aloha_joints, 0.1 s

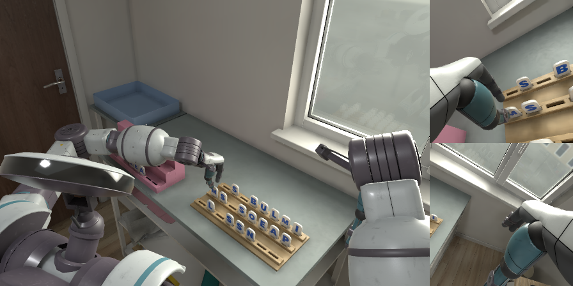R joints 110 107 -20 119 95 -108 43, 379 -579 1248, 1 0 -100, 87 -50 1, 119, tips 21 -14 152, 30 130 154, 6 130 155. L joints 126 29 -85 113 51 -84 75, 745 -61 916, 9 -1 -100, -98 16 -9, 7, tips 22 -38 153, 24 -78 155, 8 -54 92. Torso joints 281. Camera -183 -473 1738, 77 34 -53, 41 -91 1
[2.196, 0.510, -1.479, 1.976, 0.894, -1.461, 1.317, 0.06, 0.022, -0.038, 0.153, 0.024, -0.078, 0.155, 0.008, -0.054, 0.092, 1.925, 1.875, -0.356, 2.076, 1.664, -1.879, 0.742, 1.00, 0.021, -0.014, 0.152, 0.030, 0.130, 0.154, 0.006, 0.130, 0.155, 0.281]

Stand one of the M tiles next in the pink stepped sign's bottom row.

[2.188, 0.512, -1.483, 1.977, 0.884, -1.458, 1.320, 0.06, 0.022, -0.038, 0.153, 0.024, -0.078, 0.155, 0.008, -0.054, 0.092, 1.925, 1.875, -0.355, 2.076, 1.664, -1.880, 0.742, 1.00, 0.021, -0.014, 0.152, 0.030, 0.130, 0.154, 0.006, 0.130, 0.155, 0.281]
